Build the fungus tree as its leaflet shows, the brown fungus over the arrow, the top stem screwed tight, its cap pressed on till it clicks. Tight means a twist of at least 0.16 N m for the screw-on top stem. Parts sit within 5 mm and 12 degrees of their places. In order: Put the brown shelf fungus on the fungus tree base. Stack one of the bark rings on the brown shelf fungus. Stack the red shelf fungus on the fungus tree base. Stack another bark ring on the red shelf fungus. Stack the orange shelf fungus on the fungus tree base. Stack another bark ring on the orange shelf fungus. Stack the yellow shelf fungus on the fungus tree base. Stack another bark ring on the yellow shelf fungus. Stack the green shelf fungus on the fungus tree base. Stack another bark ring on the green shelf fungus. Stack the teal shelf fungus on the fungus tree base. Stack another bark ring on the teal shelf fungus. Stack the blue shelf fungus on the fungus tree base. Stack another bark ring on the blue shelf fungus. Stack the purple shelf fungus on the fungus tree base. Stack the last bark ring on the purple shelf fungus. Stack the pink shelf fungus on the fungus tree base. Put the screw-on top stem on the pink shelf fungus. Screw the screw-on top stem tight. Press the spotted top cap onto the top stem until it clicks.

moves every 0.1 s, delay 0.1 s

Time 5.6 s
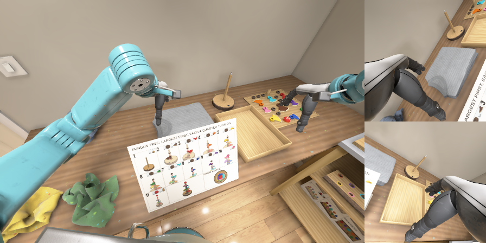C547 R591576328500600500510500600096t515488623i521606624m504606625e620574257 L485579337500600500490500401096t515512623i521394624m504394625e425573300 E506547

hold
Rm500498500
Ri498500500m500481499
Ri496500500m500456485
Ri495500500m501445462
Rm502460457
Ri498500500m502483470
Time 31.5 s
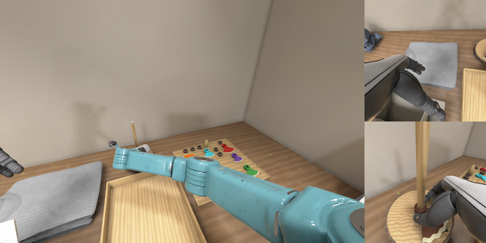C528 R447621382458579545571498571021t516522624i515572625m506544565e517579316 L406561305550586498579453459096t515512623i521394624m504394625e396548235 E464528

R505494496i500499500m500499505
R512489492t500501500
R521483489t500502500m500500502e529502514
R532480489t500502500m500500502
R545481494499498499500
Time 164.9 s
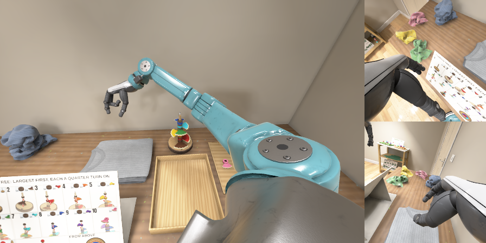C538 R426573362480588456402484512022t515521625i515573626m506543574e517559349 L373558271547586517588453491096t515512623i521394624m504394625e401544207 E443538

E450521
hold
hold
hold
hold
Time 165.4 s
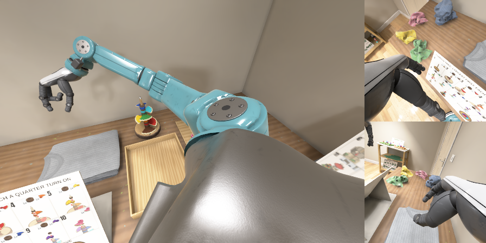C543 R397571341491588453402484489022t515521625i515573626m506543574e489557350 L367555241542586527588453512096t515512623i521394624m504394625e409542185 E429543

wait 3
R500501499
R500502498500499501500
R499503497500499503500
R499504496500498504500
R500506495500498505500e503512498
R500508494500497507500e504516497
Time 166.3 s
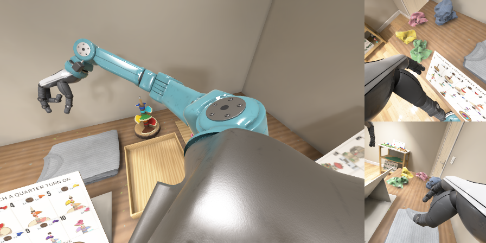C543 R396572340489588453403481488022t515521625i515573626m506543574e489559350 L367555241542586527588453512096t515512623i521394624m504394625e409542185 E429543

R500509493500497508500e505518496
R500510494500498509500e506519496
R501510494500498510500e509521495
R503511496501498511500e511523495
R505511498501499512500e514525494
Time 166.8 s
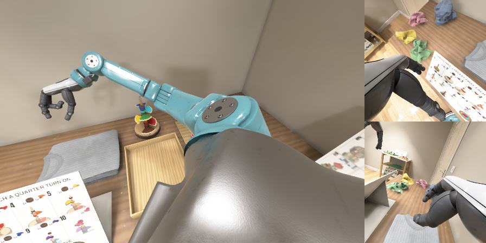C543 R396576337478585452407467483022t515521625i515573626m506543574e493569348 L367555241542586527588453512096t515512623i521394624m504394625e409542185 E429543

R507511500501501513500e517526493
R509510503502502514500e520527491
R512510507503504514500e522527490
R515511511504506514500e526527489
R519510515506507514500e530526488
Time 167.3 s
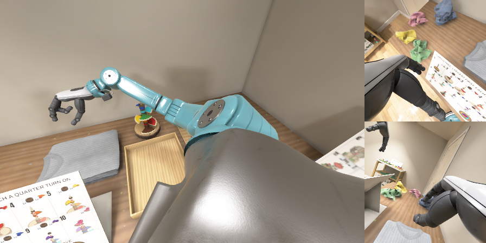C543 R399581338457579456417446484022t515521625i515573626m506543574e502582344 L367555241542586528588453512096t515512623i521394624m504394625e409542185 E429543

R524510520508509514500e533524486
R529509524509511513500e536522485
R534508528511513512500e539520484
R539507531513514511500
R544505534516515509500
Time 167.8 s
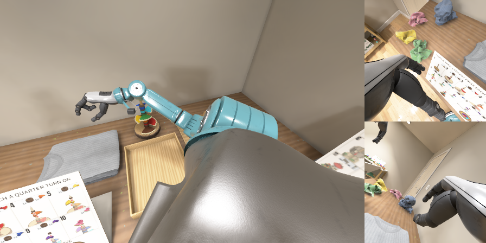C543 R412586350432570478431429488022t515521625i515573626m506543574e520595337 L367555241542586528588453512096t515512623i521394624m504394625e409542185 E429543

R549502535518517507500e546508483
R553498535520518506500e548504482
R557498533521518505500e548501478
R562501534521518504500e547500472
R570503537519518500500
